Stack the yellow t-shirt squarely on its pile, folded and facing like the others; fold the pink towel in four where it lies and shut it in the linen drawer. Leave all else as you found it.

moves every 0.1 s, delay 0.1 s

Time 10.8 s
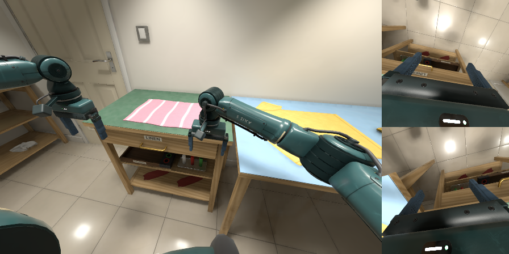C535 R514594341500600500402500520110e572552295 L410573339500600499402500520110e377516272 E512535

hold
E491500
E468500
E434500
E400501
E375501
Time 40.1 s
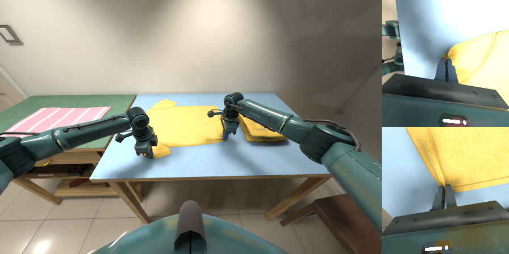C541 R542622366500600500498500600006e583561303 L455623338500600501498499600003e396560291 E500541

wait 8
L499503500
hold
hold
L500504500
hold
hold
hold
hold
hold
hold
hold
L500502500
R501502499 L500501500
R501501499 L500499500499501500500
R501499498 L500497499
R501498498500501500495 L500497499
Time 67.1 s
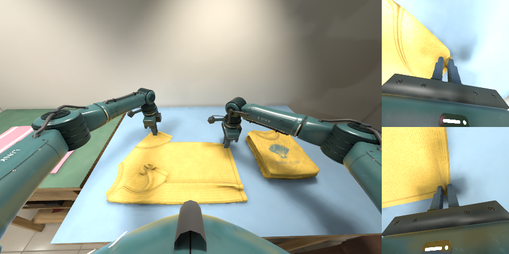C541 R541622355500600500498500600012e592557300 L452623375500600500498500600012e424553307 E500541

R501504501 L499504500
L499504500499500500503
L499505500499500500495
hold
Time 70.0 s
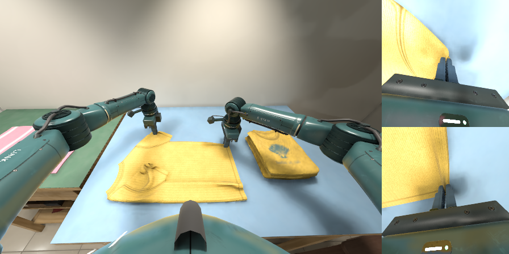C541 R541622355500600500498500600005e592557300 L452623375500600500498500600003e424553307 E500541

hold
hold
L500504500
hold
hold
hold
hold
L500505500
hold
hold
R500505500 L500504500
hold
hold
hold
R501504500 L500505500
hold
hold
L500504500
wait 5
L500505500
R500505500
L500504500
hold
hold
hold
R501504500 L500503500
R501503500499500501500 L500501499
R501502500 L500498498
R501500499 L500495497500499500500
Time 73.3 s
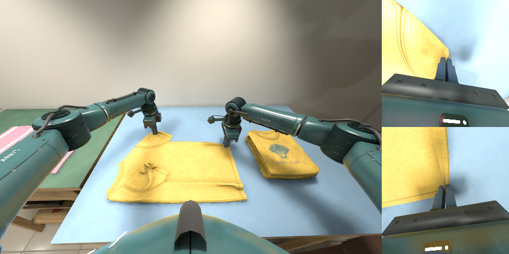C541 R541622355500600500498500600005e592557300 L452623375500600500498500600003e424553307 E500541

R501499499 L500492496
R500498498 L500491495
R500496498501501500500 L500489494
R500495498 L499487493501500501500
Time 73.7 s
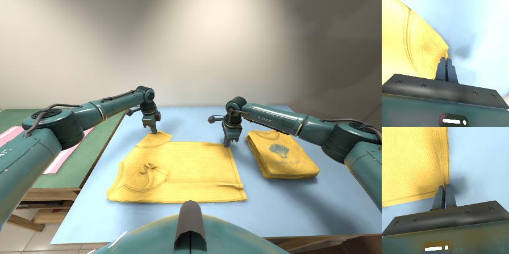C542 R541621354500600500498500600005e592557300 L452620373500600500498500600003e421551306 E500541

R500494498503500500500 L500484491502500500500
R500493497504500500500 L500482489503500500500
R500492495505500500500 L500479486503500500500
R500492494505500500500 L500477483504500500500
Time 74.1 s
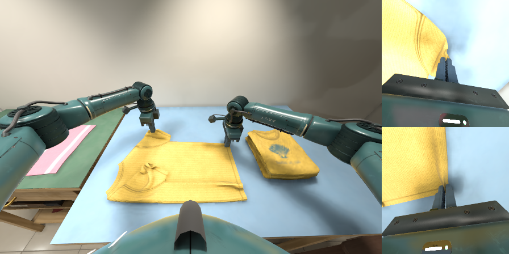C542 R541619353500600504499496600005e595556299 L452612369500600504498496600003e414548304 E500541

R501492493505500500500 L500476480504500500500e476485490
R501492492505500500500 L500477478504500500500
R500492492507500500500 L501478477504500500500
R500493491509500500500 L501479475506500500500
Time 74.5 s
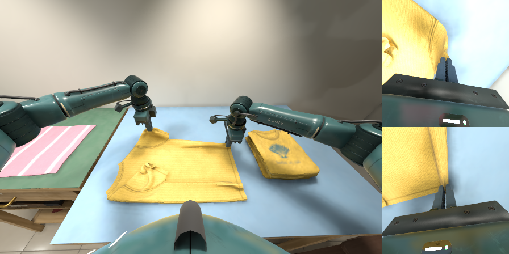C542 R541615350499599512498488599005e599554296 L452602360499599510498490599003e403543300 E500541

R500493490511500500500 L501479473508500500500
R501493489513500500500 L500481471509500500500
R501494488513500500500 L500486470509500500500
R501497488513500500500 L500491469509500500500
